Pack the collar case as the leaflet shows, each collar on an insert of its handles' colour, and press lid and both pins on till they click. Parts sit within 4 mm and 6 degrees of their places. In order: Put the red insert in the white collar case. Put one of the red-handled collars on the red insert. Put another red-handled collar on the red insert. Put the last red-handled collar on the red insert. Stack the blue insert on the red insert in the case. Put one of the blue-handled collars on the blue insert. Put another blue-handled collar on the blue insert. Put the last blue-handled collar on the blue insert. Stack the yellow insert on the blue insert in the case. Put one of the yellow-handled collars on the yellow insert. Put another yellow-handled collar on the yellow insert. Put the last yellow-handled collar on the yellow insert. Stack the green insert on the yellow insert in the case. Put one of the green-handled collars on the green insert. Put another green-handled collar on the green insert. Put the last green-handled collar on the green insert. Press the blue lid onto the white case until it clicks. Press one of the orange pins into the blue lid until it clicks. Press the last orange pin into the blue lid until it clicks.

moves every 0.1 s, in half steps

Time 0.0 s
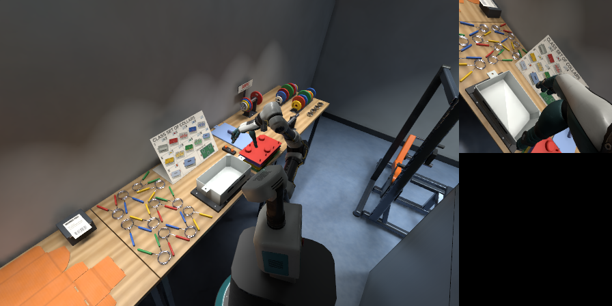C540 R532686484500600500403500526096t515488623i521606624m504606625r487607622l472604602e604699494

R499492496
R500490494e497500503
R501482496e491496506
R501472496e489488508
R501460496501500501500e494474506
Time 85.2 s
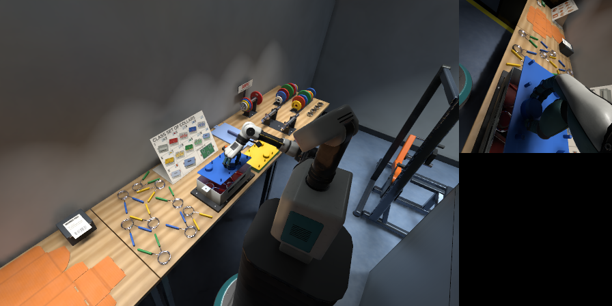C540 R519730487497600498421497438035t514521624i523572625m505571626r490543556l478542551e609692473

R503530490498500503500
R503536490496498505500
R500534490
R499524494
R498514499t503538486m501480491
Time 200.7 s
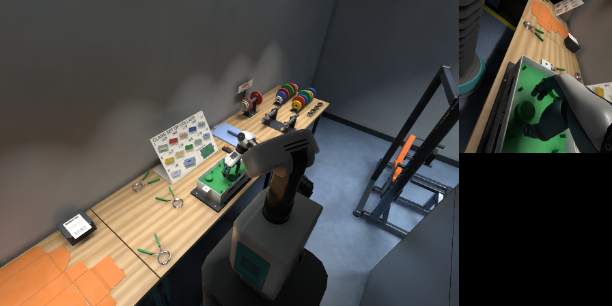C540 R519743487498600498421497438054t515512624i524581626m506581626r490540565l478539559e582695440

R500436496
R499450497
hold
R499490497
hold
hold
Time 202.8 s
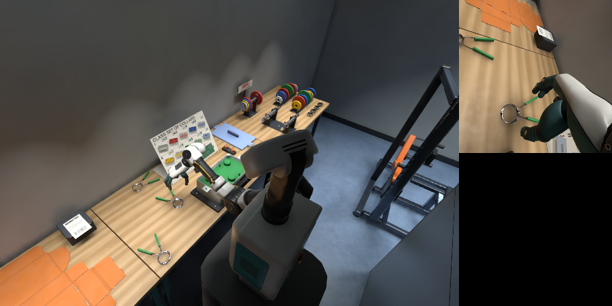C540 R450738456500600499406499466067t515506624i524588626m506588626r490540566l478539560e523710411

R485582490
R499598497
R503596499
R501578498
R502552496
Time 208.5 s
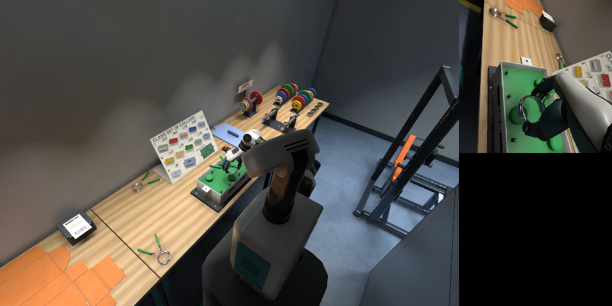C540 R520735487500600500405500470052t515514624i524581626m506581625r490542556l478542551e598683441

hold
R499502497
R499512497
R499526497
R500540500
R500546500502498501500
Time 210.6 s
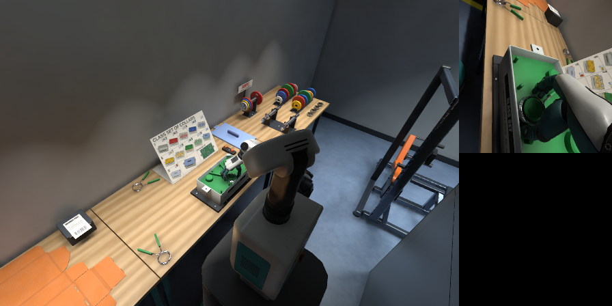C540 R519751487499600500405499468066t515507624i524588625m506587625r490541558l478541552e592695436

R499474497t500498500i499500500r500499507l501498506
R499450497t500501500i500498500
R498430490t500499500i501500500m500501500l500500503
R491432466500502500500t500499500i500501500m500501500r500500502l500500502
R482448436498504499500i500501500r500500502l500500502
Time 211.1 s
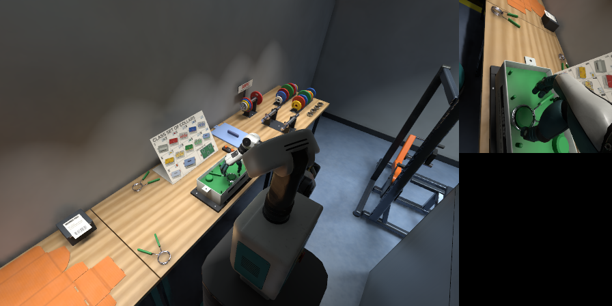C540 R518738483499600500405499469067t515506624i524588625m506588625r490540564l478540558e598686439

R473470406498508499500r500500502
R466488389497510501500
R463496378496510500500r500500501
R464498381496510500500
R461498382496510500500
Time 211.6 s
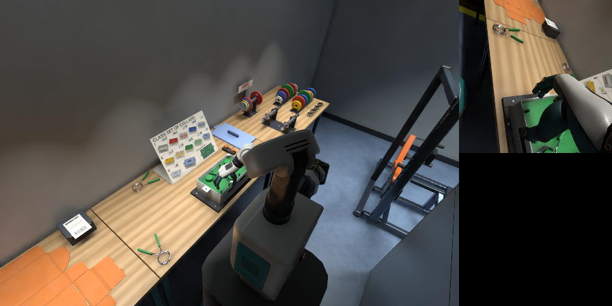C540 R510735454500600498403499478067t515505624i524588625m506588625r490540566l478539559e607683435

R463498383496510500500
R466498394497508501500
R470498407498506499500
R472498420498506499500
R477498433498506499500
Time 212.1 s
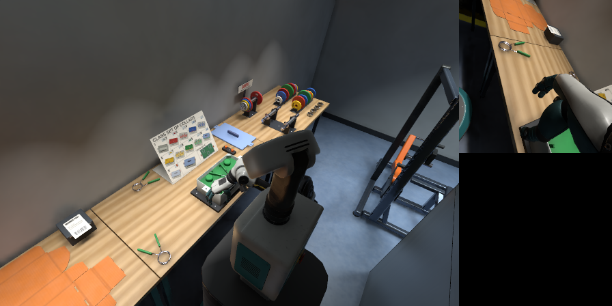C540 R503735430499600495401498485067t515505624i524588625m506588625r490540566l478539559e596713410

R483498448498504499500
R488498471
hold
R497500501500500500500
hold
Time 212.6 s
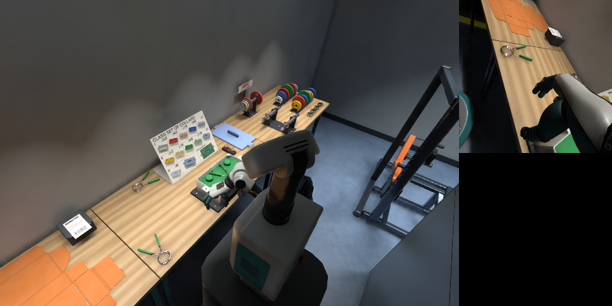C540 R501735425499600495401499486067t515505624i524588625m506588625r490540566l478539559e587721398

hold
hold
hold
hold
R495498497
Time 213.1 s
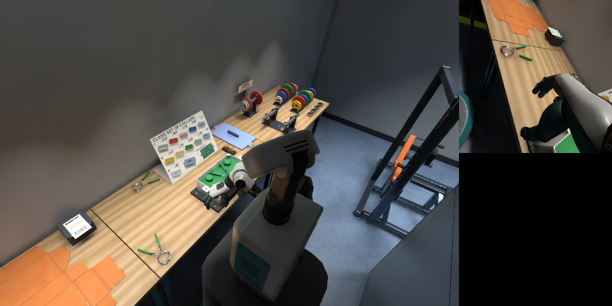C540 R501735425499600495401499486067t515505624i524588625m506588625r490540566l478539559e587721398

hold
hold
hold
B500502501
B502509504
B506521510
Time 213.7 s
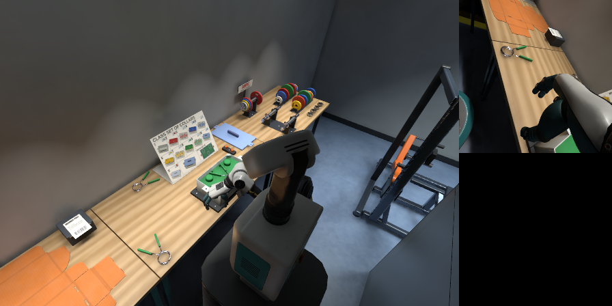C540 R500736424499600494401498485067t515505624i524588625m506588625r490540566l478539559e585722396

B510534516
B512545520
B514554524
B515559527
B515559527
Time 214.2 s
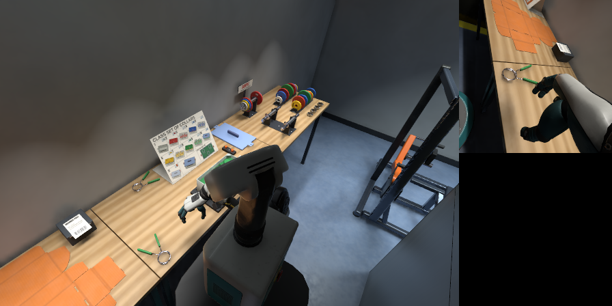C540 R476735406500600495402498479067t515505624i524588625m506588625r490540566l478539559e558722382

B515556526
B514552524
B511543520
B508533515
B505520509
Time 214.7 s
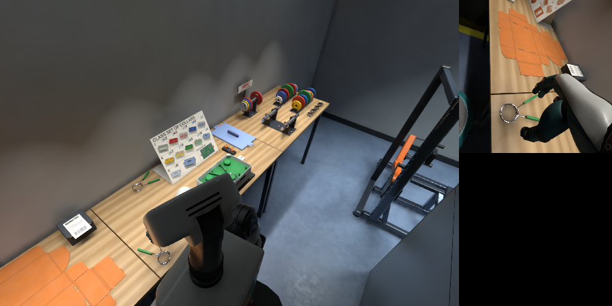C540 R446736381501600495405499470067t515505624i524588625m506588625r490540566l478539559e536721369

hold
hold
hold
hold
hold
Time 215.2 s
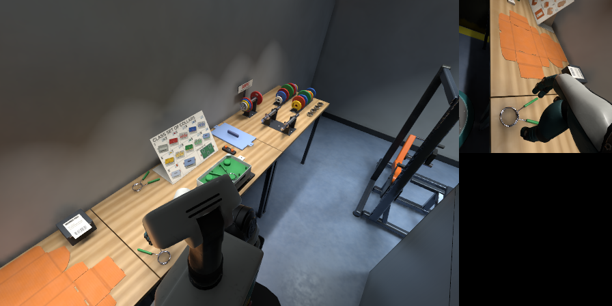C540 R446736381500600494405498469067t515505624i524588625m506588625r490540566l478539559e535721368

hold
hold
hold
hold
R498518496
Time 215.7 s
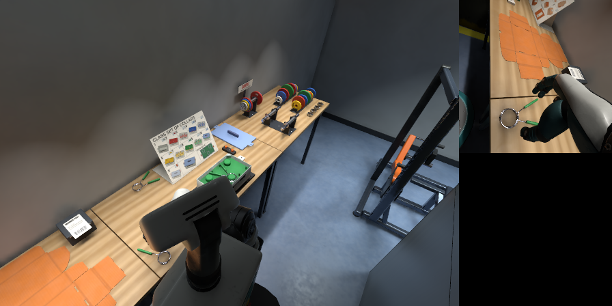C540 R445735380500600495405499469067t515505624i524588625m506588625r490540566l478539559e534722367

R493540492
R492568491500502500500
R492588491
R495598494
R498592496
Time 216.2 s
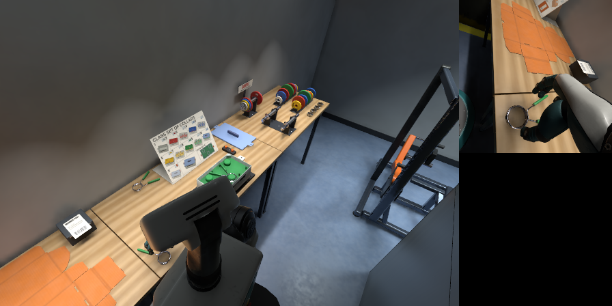C540 R444754378500600494405499470067t515505624i524588625m506588625r490540566l478539559e533725353

R500568500
R500548500
R498522499
hold
R497498498
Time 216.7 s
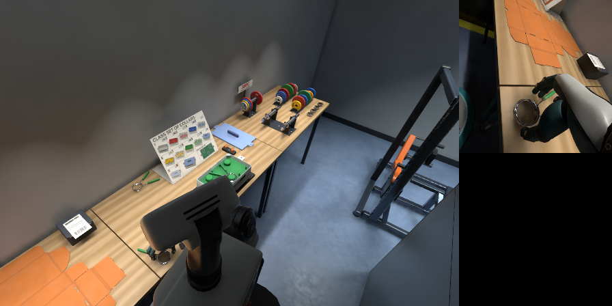C540 R444765378500600494405498470067t515505624i524588625m506588625r490540566l478539559e533725350

hold
hold
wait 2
R499496502
hold
R500498500
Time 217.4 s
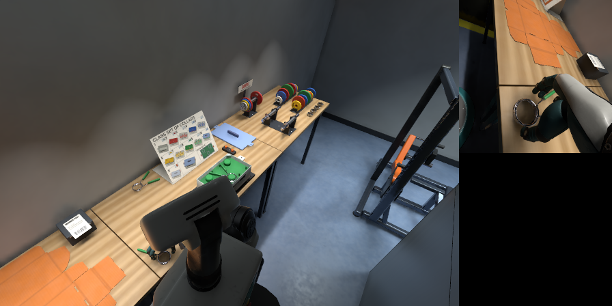C540 R444765379500600495405498470067t515505624i524588625m506588625r490540566l478539559e533725350

hold
hold
hold
R497504498
R496510495
R496520495
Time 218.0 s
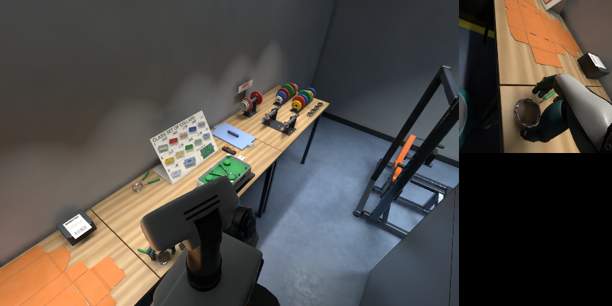C540 R444767378500600494405498470067t515505624i524588625m506588625r490540566l478539559e533725349

R498526496
R498524499
R498516499
R498506499
hold
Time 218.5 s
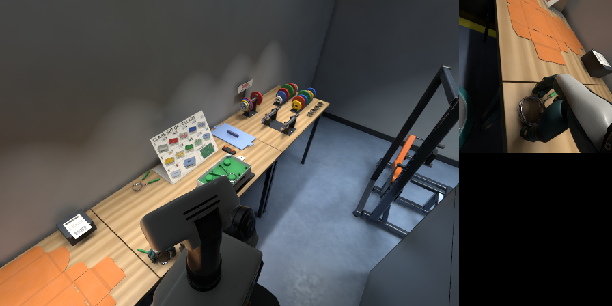C540 R444771378500600495405498470067t515505624i524588625m506588625r490540566l478539559e533726348

hold
Rt500512500i500488500m500488500
hold
Rt500511500i500488500m500488500
Rt501505500i500499500m500499499
Rt501518498i499495499m500494498r500500498l501500498
Rt502530494i498489498m500489496r500500497
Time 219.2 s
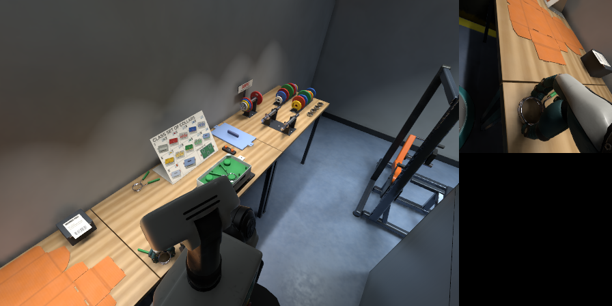C540 R444771378500600495405498470055t515511625i524581626m506581626r490540566l479539559e533725348

Rt502531494i498486498m499486496l501500497
Rt502531494i499483498m499483496r500500497
Ri499482497r500500497l500500498
Rm500483496l500500498
R498498499t502531493r500500497l500500498
R498496499
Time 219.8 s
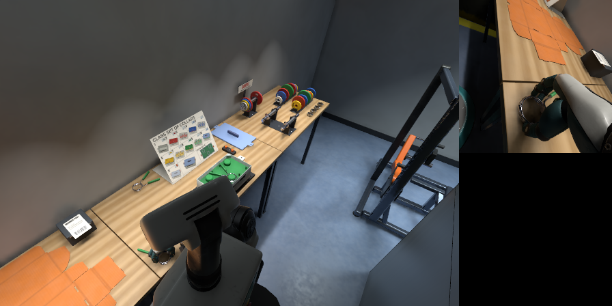C540 R444771378500600495405498470052t515513624i524580625m506580625r490540561l479540555e533725348

R498488499r500501497l500501498
R498472499
R498444499
R497414498t503531493r500501498l500501498
R497388498
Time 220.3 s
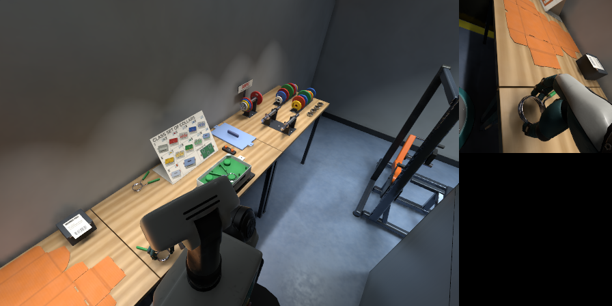C540 R444761378500600495405498470052t515513624i524580625m506580625r490541557l478541552e533725350

R497376500501502498500
R495384509501510498500r499502499
R492404519498520499500
R488440541498538499500
R485472559500554500500
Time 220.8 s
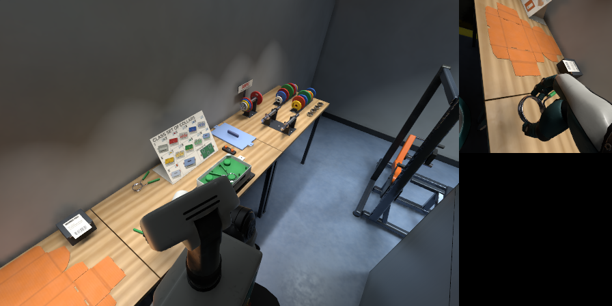C540 R443737381500600495402499480052t515513624i524580625m506580625r490543556l478542551e530724362

R483492571500566500500
R485496575502568501500
R488498577503570500500
R492498575503568500500
R497498576503570500500
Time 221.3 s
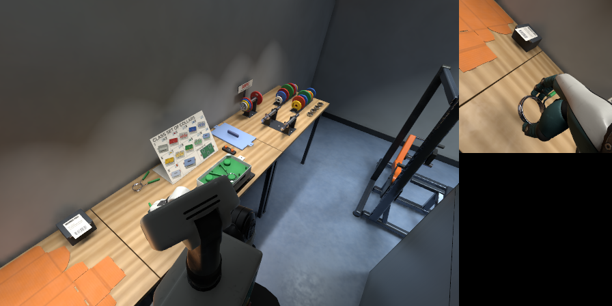C540 R440735402497600495409499542052t515513624i524580625m506580625r490543556l478542551e526725362

R501498577503570500500
R507498579503570500500
R513498578503568500500
R519498580501570498500
R524498580501570498500
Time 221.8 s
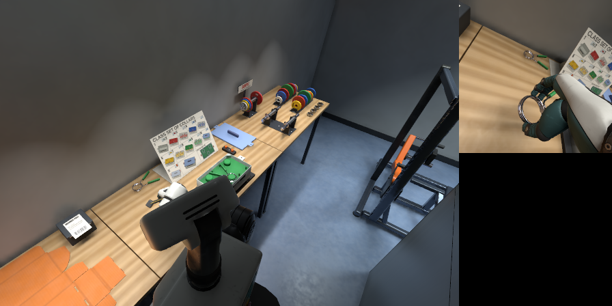C540 R442735420495600498445499584052t515513624i524580625m506580625r490543556l478542551e518724367

R533498581501568498500
R539498583503570500500
R545496583504570498500
R550496582501570498500
R556496584501568498500
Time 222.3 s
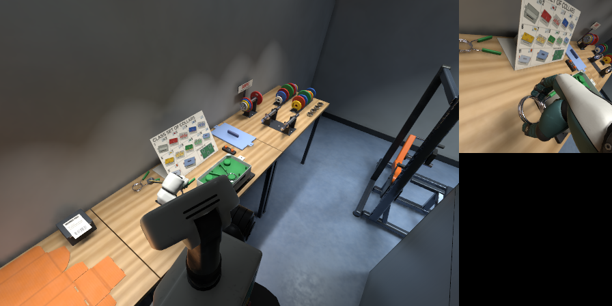C540 R452735444495600502510499600052t515513624i524580625m506580625r490543556l478542551e515719379

R563496585501568498500
R568496586501568498500
R572496586501570498500
R576496585501570498500
R581494585501568498500
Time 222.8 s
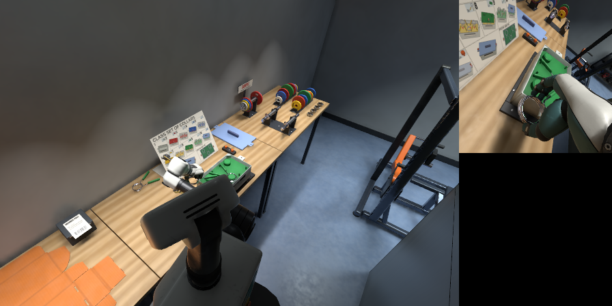C540 R470735467497600504566499575052t515513624i524580625m506580625r490543556l478542551e515709395

R582494587501568498500
R580494583501566498500
R565494566501554498500
R547494547501538498500
R526494522501520498500i497482497m501484496
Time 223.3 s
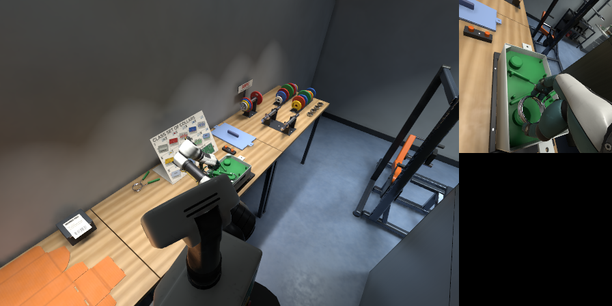C540 R488735486500600505594498534052t515513624i524580625m506580625r490543556l478542551e508698407

hold
hold
hold
hold
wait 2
R501496496
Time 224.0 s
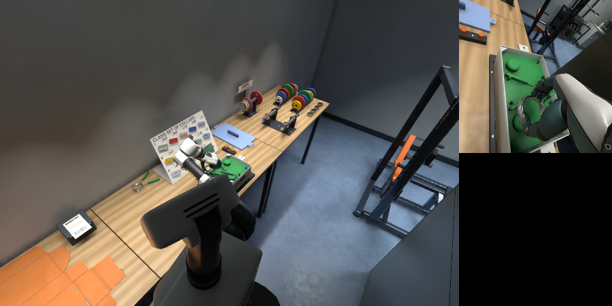C540 R489735487501600505595498531052t515513624i524580625m506580625r490543556l478542551e507697407

hold
hold
hold
B500503500
B501509499
R501492493 B502512498
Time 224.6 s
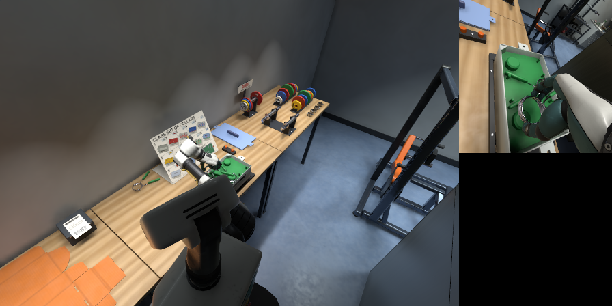C540 R489735486501600505595498531052t515513624i524580625m506580625r490543556l478542551e506697406

B502509498
hold
hold
R506502505499500502500
hold
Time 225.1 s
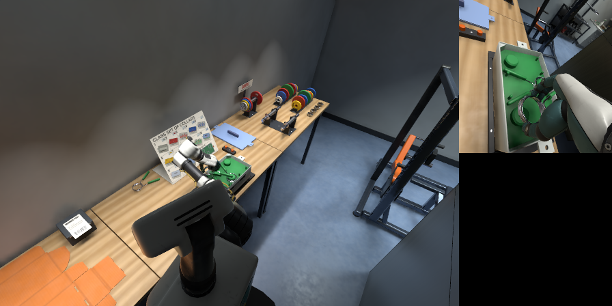C540 R488735484500600505595498530052t515513624i524580625m506580625r490543556l478542551e505697404

hold
hold
hold
hold
hold
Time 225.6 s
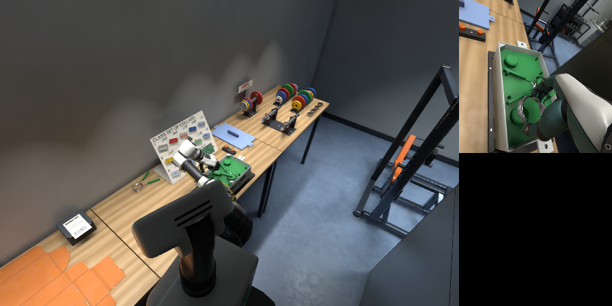C540 R488735484500600505595498530052t515513624i524580625m506580625r490543556l478542551e505697404

hold
R501504498
R500516497t504531493
R500532497
R501542498
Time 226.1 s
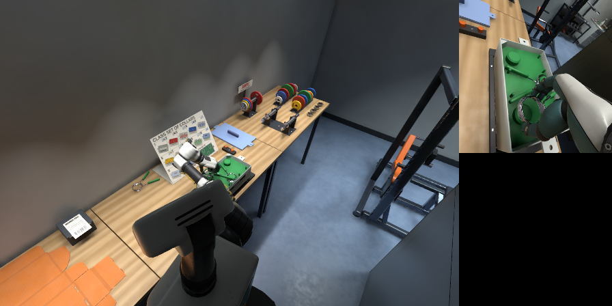C540 R488740484500600505595498530052t516513624i524581625m506580625r490543556l478542551e504698403

R501542498
R500534497
R500526497502500501500
R501524496
R501518496
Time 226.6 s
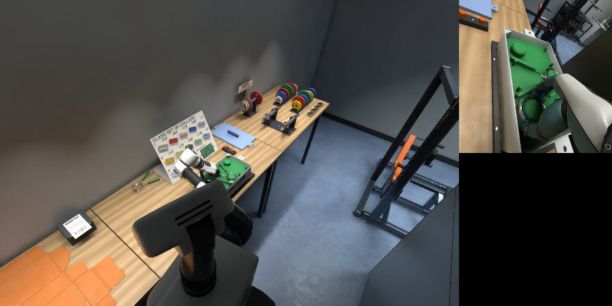C540 R488750484500600506595499530052t516513624i524581625m506580625r490543556l478542551e502700402

R501510496
hold
hold
Rt501531493m500485496
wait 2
Rt501516498i499491499m500492499
R501496498499498502500t501500500i500500501m500500501
Rt500498500i500502500m500502500
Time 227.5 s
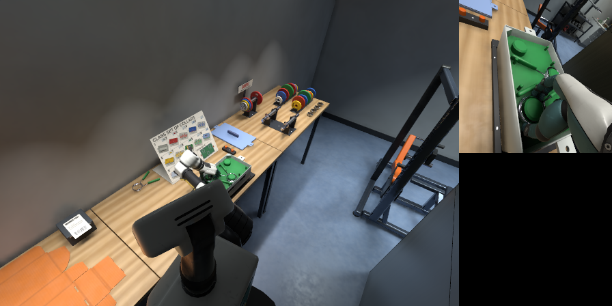C540 R488751484500600505595498531054t516511624i524581625m506580625r490543556l478542551e502700401

Rt500497500i500504500m500504500
Rt499494500i500507500m500507500r500499502l500499501
R502494497t499495500i500507500m500506500r501497503l501497503
R502486497500498500500t499498500i500503500m500503500r500499505l501498505
R501474496r500499503l501499503
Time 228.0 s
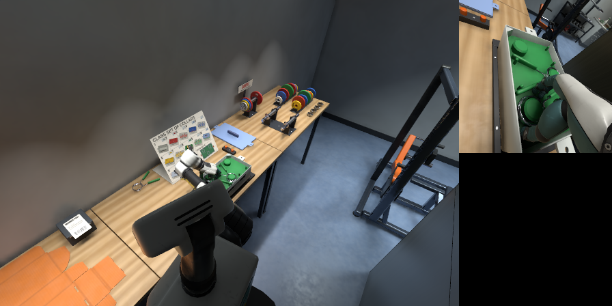C540 R488750484499600505595499532068t515505624i524588626m506588626r490541559l479539554e502700401

R501450496t500502500m500499500r500501505l500500502
R498430493500496500500t499500500i500501500m500500499r500499505l500500502
R485430486500482500500i500500499
R470448477500466500500t500499500m500501500r500500502
R456470469500450500500i500499500r500500501l501500502
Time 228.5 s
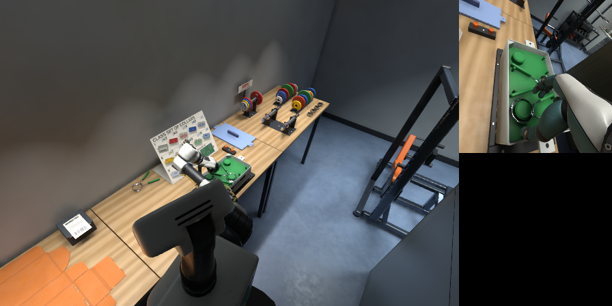C540 R485737482499600505590499543067t515506624i524588625m506588625r490540565l478539557e509700402

R445486463500440500500
R442496460500436500500
R441496459499436502500l500500501
R441496459499436502500
R441496462502436501500
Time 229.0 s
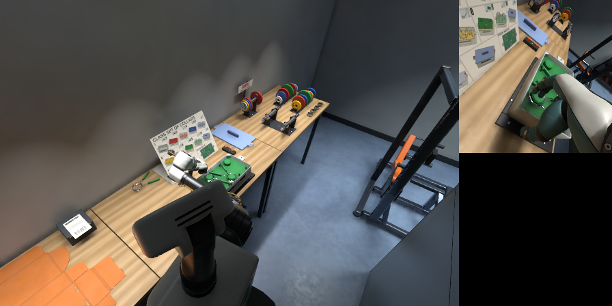C540 R472735474497600504559499581067t515506624i524587625m506588625r490540566l479539559e518705397

R441498462502434501500
R441498462499434502500
R441496459499436502500
R439496461499436502500
R441496462500436500500
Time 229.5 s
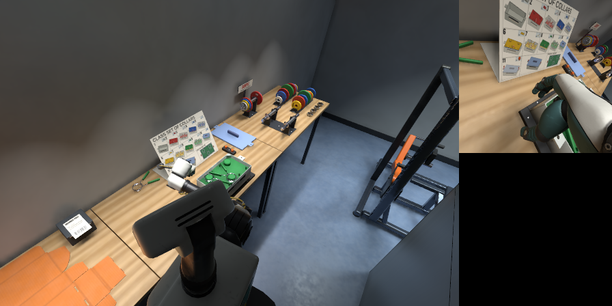C540 R455735463495600501499499600067t515506624i524587625m506588625r490540566l479539559e523708393

R439496461502434501500
R441496462500436503500
R441498462499436502500
R441496462499436502500
R442496463502438501500
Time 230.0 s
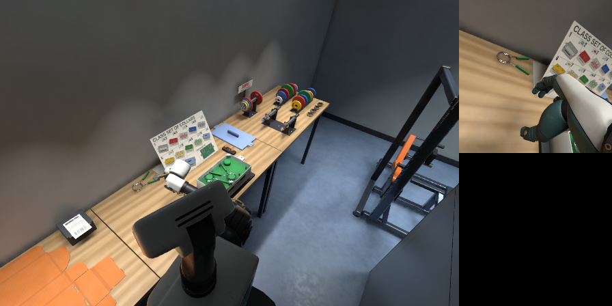C540 R440735453495600498444499583067t515506624i524587625m506588625r490540566l479539559e522708392

R455496470502450501500
R467496477499466502500
R483496489499482502500
R494496495
hold
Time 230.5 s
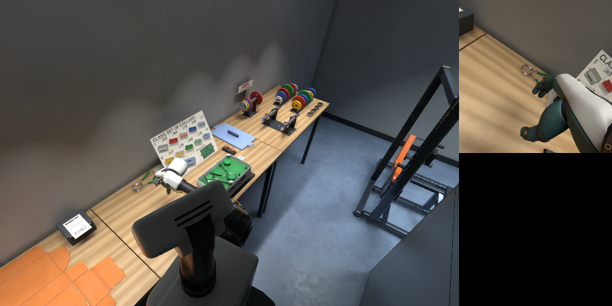C540 R432735449495600497424498565067t515506624i524587625m506588625r490540566l479539559e519708393

hold
hold
B500499502
B498494507
B497488515
